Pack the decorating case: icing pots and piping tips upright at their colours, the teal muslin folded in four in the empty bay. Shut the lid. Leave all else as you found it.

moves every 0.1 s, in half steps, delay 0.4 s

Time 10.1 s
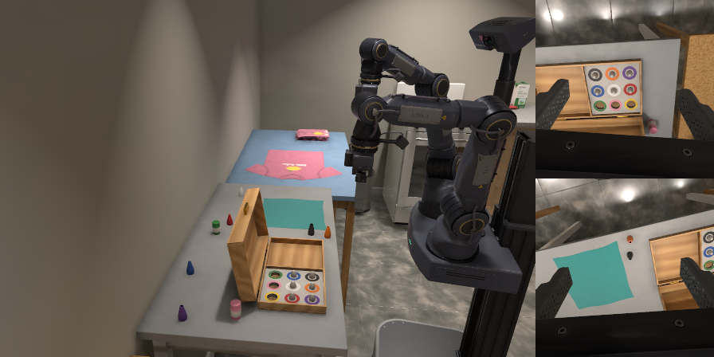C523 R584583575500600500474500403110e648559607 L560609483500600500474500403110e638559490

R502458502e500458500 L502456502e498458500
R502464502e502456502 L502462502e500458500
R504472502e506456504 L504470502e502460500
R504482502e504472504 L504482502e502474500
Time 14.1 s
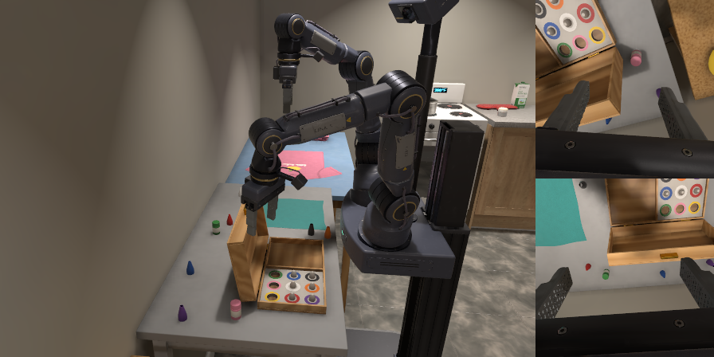C523 R517567551500600500489500401110e576540593 L496622463494599515438509422070e574542473

L469594523512554512500
L469596523512554512500
L471596521512554512500
L473600521512554512500
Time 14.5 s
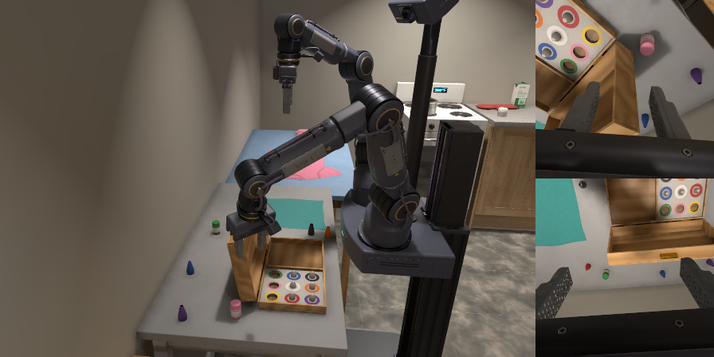C523 R517567551500600500489500401110e576540593 L489643467496596528411509455050e561549468

L476600519512548512500
L486582510506528508500
L496562506
L500530504
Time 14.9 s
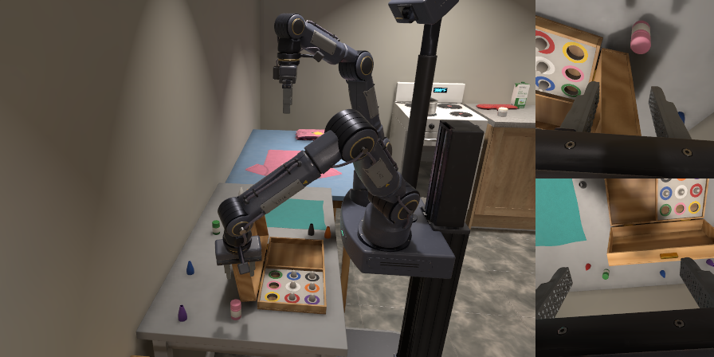C523 R517567551500600500489500401110e576540593 L482664472501593537400504494050e547562461

L502510502500500500500
hold
R502500502
hold
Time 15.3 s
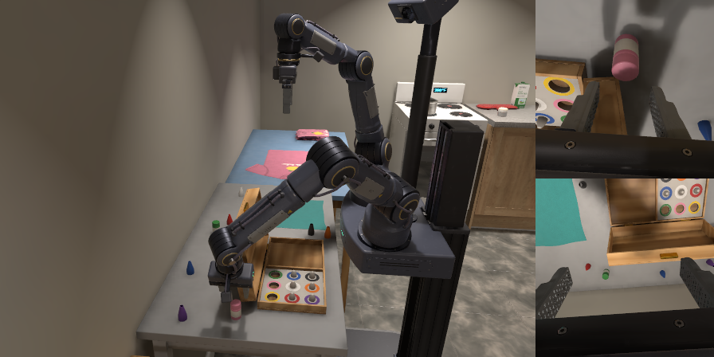C523 R517567551500600500489500401110e576540593 L479680474505591541401500511050e537575456

hold
L504496502
L504494504
hold
hold
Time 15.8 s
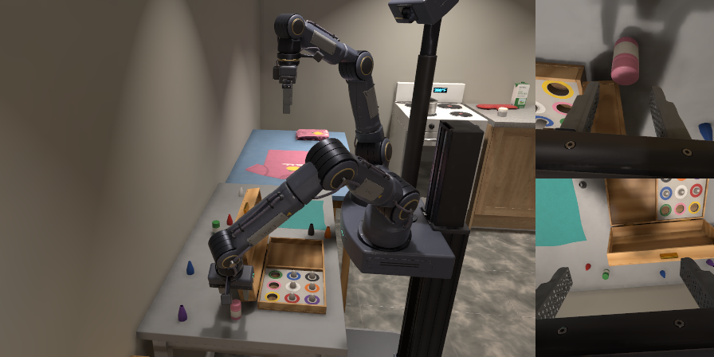C523 R517567551500600500489500401110e576540593 L479681474505591541401500512050e536576456

hold
L502516500
L502534500498500500500
L502540500
L502534500
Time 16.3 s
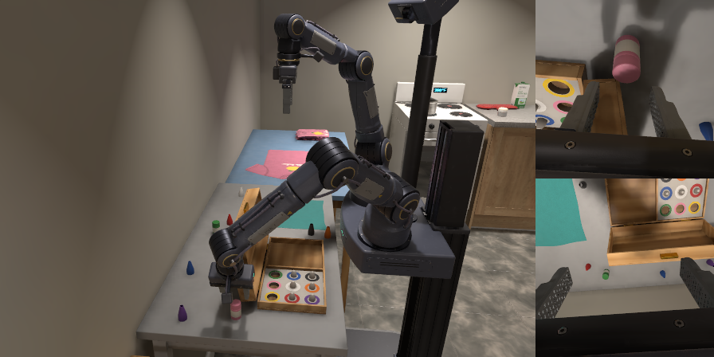C523 R517567551500600500489500401110e576540593 L480680474505591541401500511050e537576456

L502528500
L502522502
L502512502
hold
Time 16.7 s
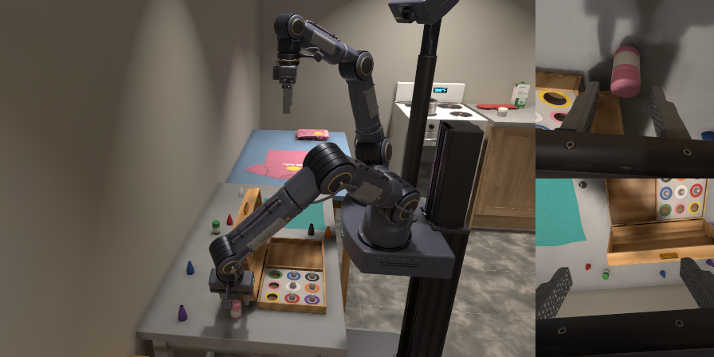C523 R517567551500600500489500401110e576540593 L479686474505591540401500511050e535579456

hold
L502496502500500502474
hold
L502498502
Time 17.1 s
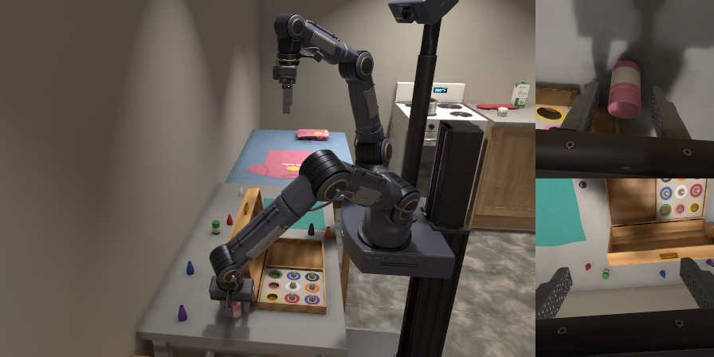C523 R517567551500600500489500401110e576540593 L479691474505591540401500511050e533583455

hold
hold
hold
hold
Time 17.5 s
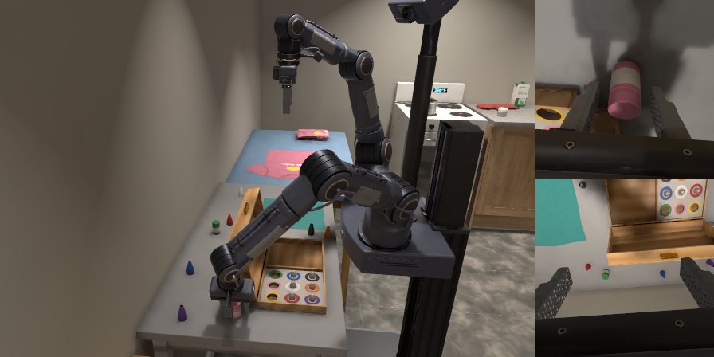C523 R517567551500600500489500401110e576540593 L479691474504591540401500511044e533582455

L502498502500500500494
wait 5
L502472502500496500500
L500442502500488500500
L498406502500476500500
L498386502500466500500
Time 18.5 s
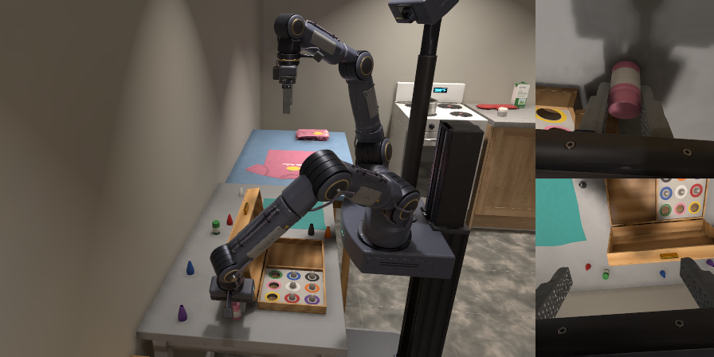C523 R517567551500600500489500401110e576540593 L479691474504591540401500511028e533582455

L498368500500458500500
L500366502500456500500
L498360502500454500500
L498366502500456498500
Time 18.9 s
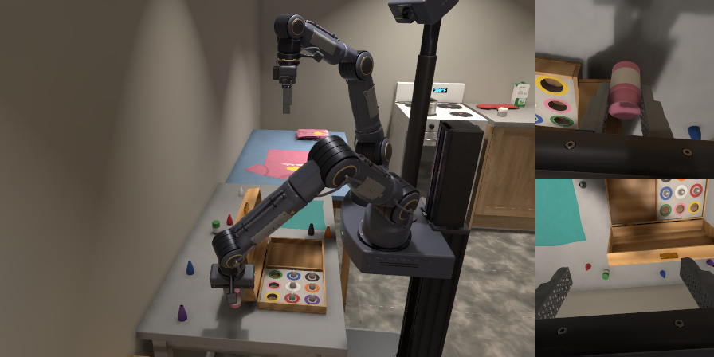C523 R517567551500600500489500401110e576540593 L479677474499591540400500499028e538575456

L500364506502454500500
L512374516500452500500
L539408543500450500500
L566446572500450500500
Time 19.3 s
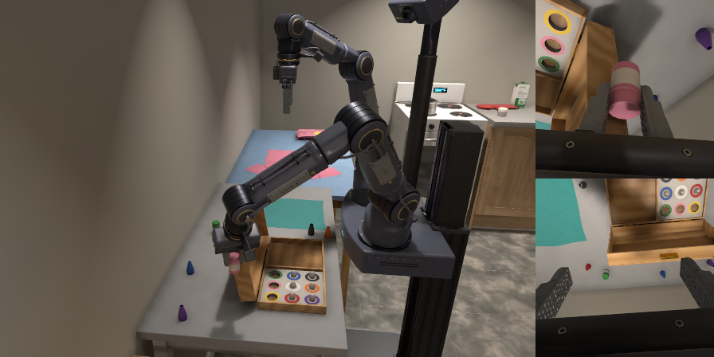C523 R517567551500600500489500401110e576540593 L478649474486592538406499467028e552557462

L584476590500452500500
L589496596500452500500
L580526586502452498500
L568554572502448498500
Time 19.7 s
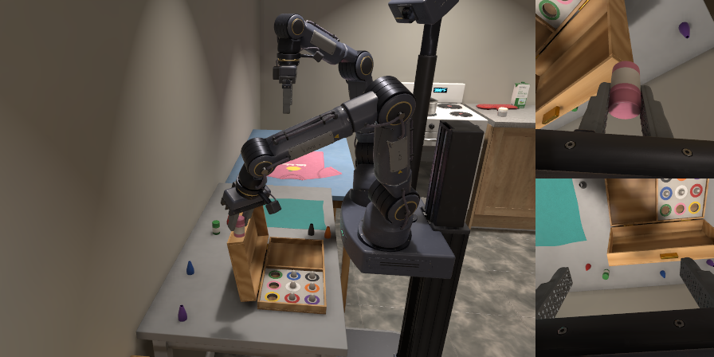C523 R517567551500600500489500401110e576540593 L483627479474592531423500436028e568545470

L543584543500450498500
L518602516500456500500
L504600502502464500500
L502584500502470500500
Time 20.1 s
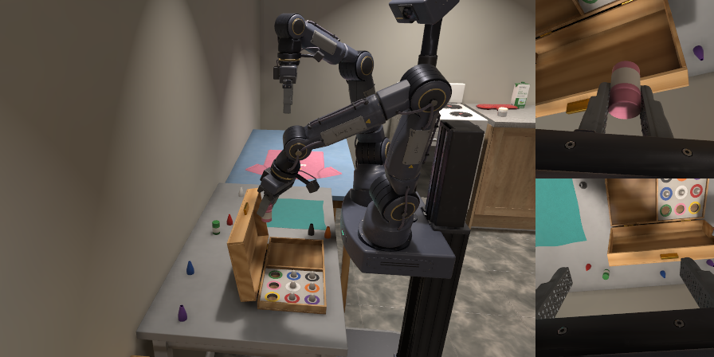C523 R517567551500600500489500401110e575540593 L500629498465592520451500413028e589540476

L502574498500472500500
L504568498500474502500
L504564500500478502500
L502560500500480500500
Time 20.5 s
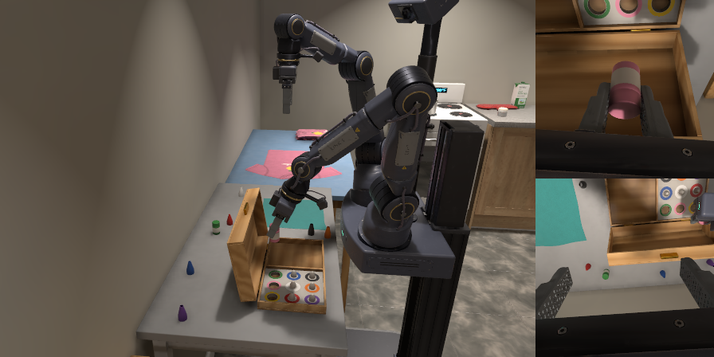C523 R516567551500600500489500401110e575540593 L504649501461592509478500402028e582540475

L502558498498480500500e426524514
L502558498498478500500e426536492
L500558498500478502500e427546478
L500554498502480502500e431550478
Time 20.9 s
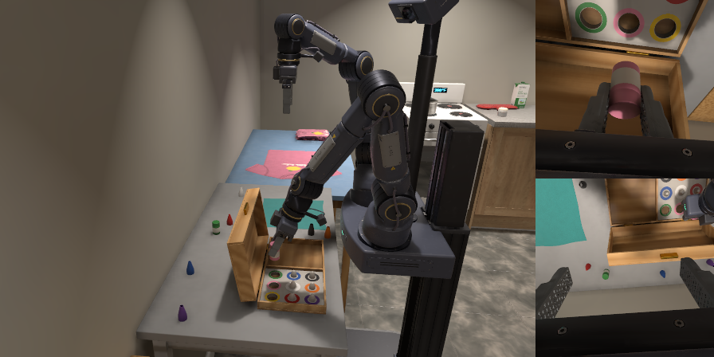C523 R517567551500600500489500401110e576540593 L504664501460592502495500400028e566543478

L500538500502486502500e452538485
L500514502500492502500e478518495
hold
L504498502
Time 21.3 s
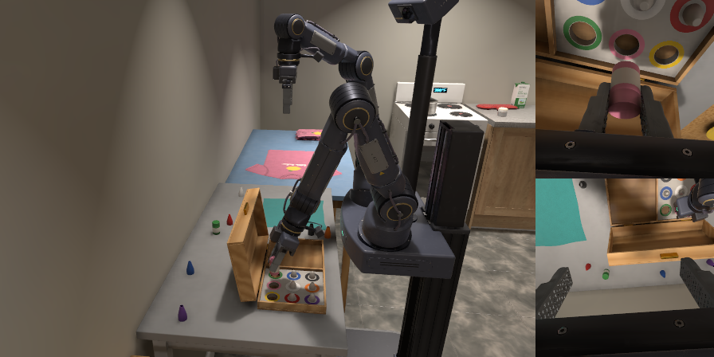C523 R517567551500600500489500401110e576540593 L504677500460592496510500400028e550550478

hold
hold
L502510500
L502526500
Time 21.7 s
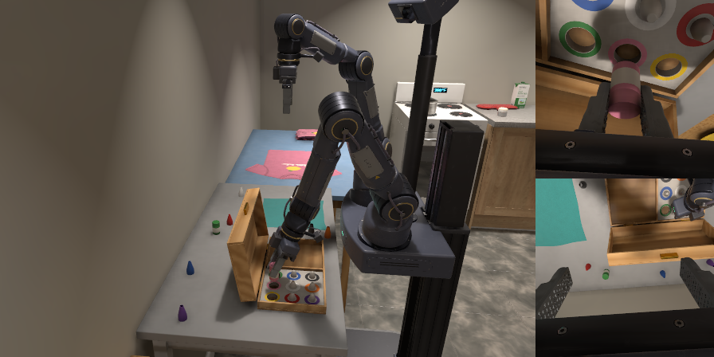C523 R517567551500600500489500401110e576540593 L504680500460591494515500401028e543555476

L502532500
L502528500
L502522500
L502520502
L502516502
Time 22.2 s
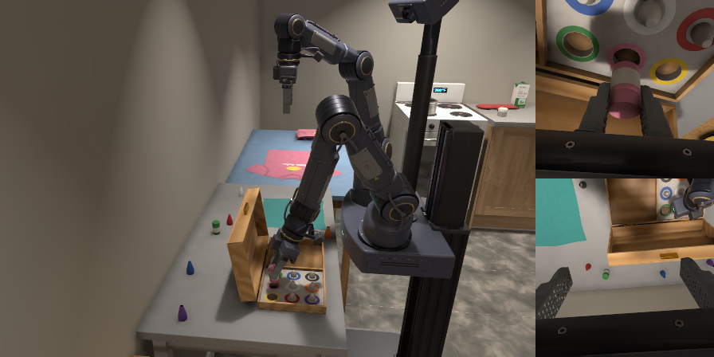C523 R517567551500600500489500401110e576540593 L504683500460591494515500401028e541558475

hold
hold
hold
hold
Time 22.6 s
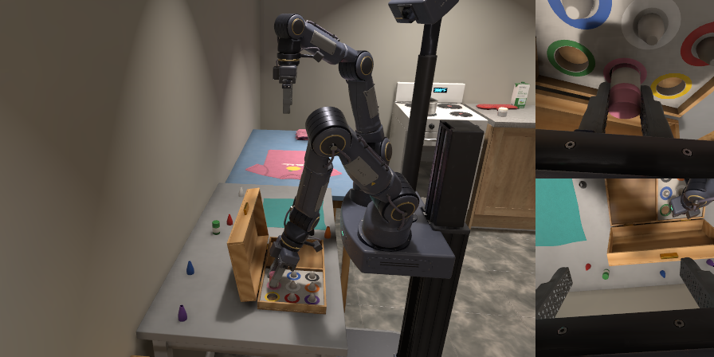C523 R517567551500600500489500401110e576540593 L504689500460591494515500401028e536563472

R488524510500498500460 L502498502500500500510
R472554519500496500460 L502494500500500500509
R455580527500496500460 L502474500
R447594531500494500460 L502446500
R445602533500492500460 L502420500498500498500
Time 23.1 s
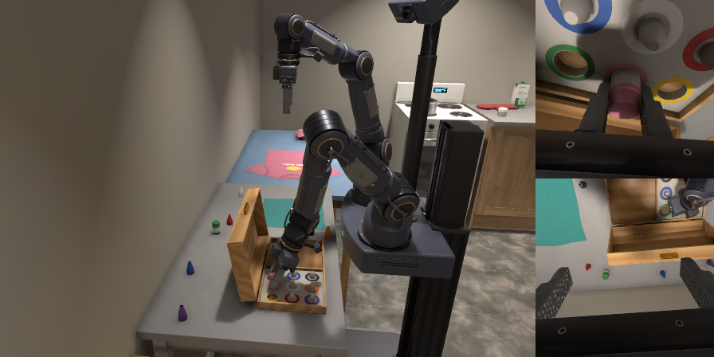C523 R516568551500600500489500401110e576540593 L504689500460591494515500401028e535565472

R447600533498492502473 L504408498498500498540
R457582529 L510420490502500494540
R471558521500498502500 L515444478504500490535
R474546513500496500500 L515456470502500488500
